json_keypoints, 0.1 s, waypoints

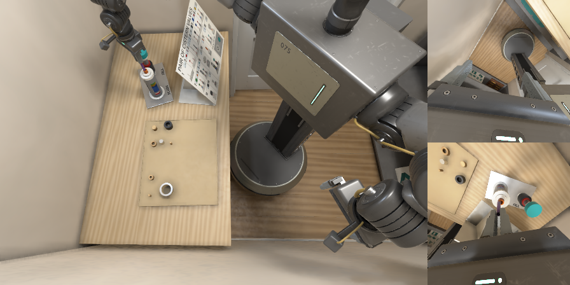R 412 -529 284, 0 1 -100, 18 -98 -1, 8. L 303 316 471, -11 0 -99, -23 -97 3, 110. Base. Camera 530 178 1045, -17 -29 -94, -79 62 -5
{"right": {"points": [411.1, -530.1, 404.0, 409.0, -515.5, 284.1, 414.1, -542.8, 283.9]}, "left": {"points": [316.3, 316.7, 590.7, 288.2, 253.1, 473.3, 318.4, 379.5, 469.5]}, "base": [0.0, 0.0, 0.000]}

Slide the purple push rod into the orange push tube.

{"right": {"points": [409.6, -535.2, 401.3, 407.4, -524.7, 281.4, 411.0, -544.5, 281.3]}, "left": {"points": [316.7, 317.3, 589.7, 289.4, 253.3, 472.2, 318.7, 379.9, 468.5]}}
